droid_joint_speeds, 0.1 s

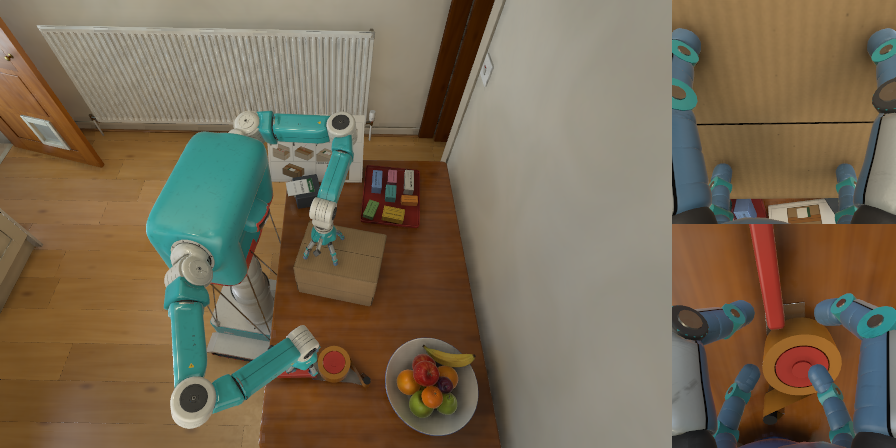R joints 49 83 -63 121 84 -76 -1, 350 -368 891, -5 3 -100, 64 77 -1, 58, tips 0 -35 123, 36 0 123, 0 36 123, -36 0 123. L joints 97 26 -85 106 -85 77 -40, 345 2 968, 0 0 -100, -74 -67 0, 126, tips 0 73 123, 73 0 123, 0 -73 123, -73 0 123. Torso joints 466. Base. Camera 491 -665 2129, -9 55 -83, 98 17 1

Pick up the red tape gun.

[-0.26, -0.10, -0.16, -0.13, -0.42, 0.25, -0.32, 0.54, 0.000, 0.000, 0.000, 0.000, 0.000, 0.000, 0.000, 0.000, 0.000, 0.000, 0.000, 0.000, 0.00, 0.00, 0.00, 0.00, 0.00, 0.00, 0.00, 0.00, 0.000, 0.000, 0.000, 0.000, 0.000, 0.000, 0.000, 0.000, 0.000, 0.011, 0.000, -0.005, 0.000, 0.000, 0.000, 0.00]
